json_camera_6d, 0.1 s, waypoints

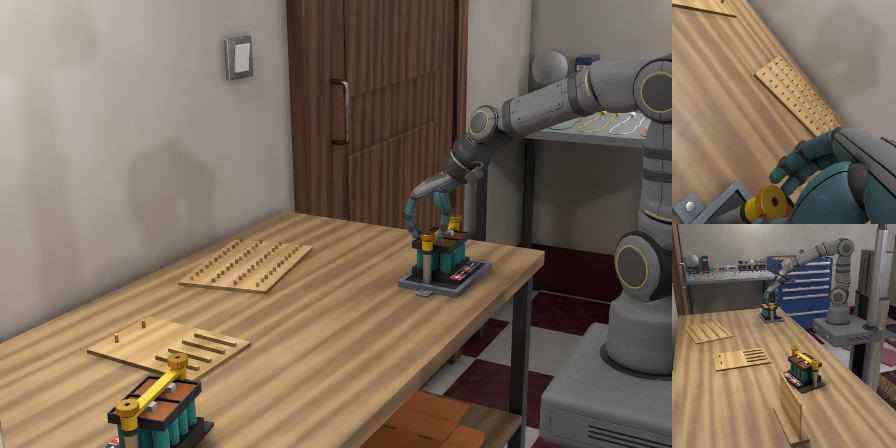R 162 14 1483, 3 95 30, -92 -9 38, 30, tips 13 18 105, 20 61 105, 5 61 105. Base. Camera 573, -3 -95 -30
{"arm": {"position": [0.162, 0.014, 1.483], "rotation": [-0.393, 0.288, -0.873, -0.919, -0.090, 0.384], "gripper": 0.030, "thumb": [0.013, 0.018, 0.105], "index": [0.020, 0.061, 0.105], "middle": [0.005, 0.061, 0.105]}, "base": [0.000, 0.000, 0.000]}

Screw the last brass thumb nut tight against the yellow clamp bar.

{"arm": {"position": [0.162, 0.012, 1.484], "rotation": [0.114, 0.302, -0.947, -0.993, 0.063, -0.100], "gripper": 0.030, "thumb": [0.013, 0.019, 0.105], "index": [0.020, 0.060, 0.105], "middle": [0.005, 0.060, 0.105]}, "base": [0.000, 0.001, 0.000]}
